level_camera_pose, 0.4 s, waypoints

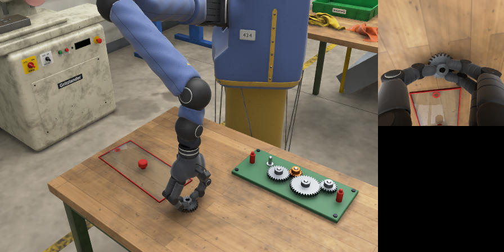R -36 860 905, -5 100 -7, -79 -8 -61, 17, tips 0 -20 156, 15 20 159, -15 19 159. Base. Camera 1754, -2 54 84, 100 4 0
R491715476495600493421492439017t500500500i500500500m500500500 B500500500

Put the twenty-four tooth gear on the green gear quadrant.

R491711476495600493421492439002t500515493i500486494m500487494
